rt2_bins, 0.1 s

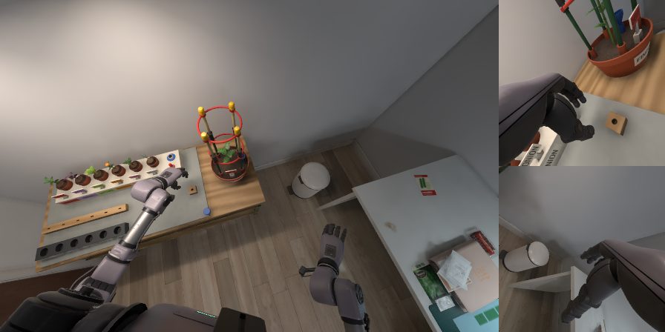R 281 -314 171, 24 -51 -83, 97 11 21, 96, tips 15 -12 123, 26 105 124, 5 106 125, -16 106 122, -40 102 103. L 391 404 126, 4 1 -100, -99 10 -4, 46, tips 14 -16 124, 23 -77 125, 5 -77 126, -11 -40 66, -27 -37 59. Base. Camera 217 14 923, 38 9 -92, 23 -97 0

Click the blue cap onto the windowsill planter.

0 128 128 128 128 128 128 0 128 128 128 128 128 128 128 128 128 128 128 128 128 128 128 118 114 122 128 128 125 133 128 128 128 128 128 128 128 128 128 128 128 128 128 128 128 128 128 128
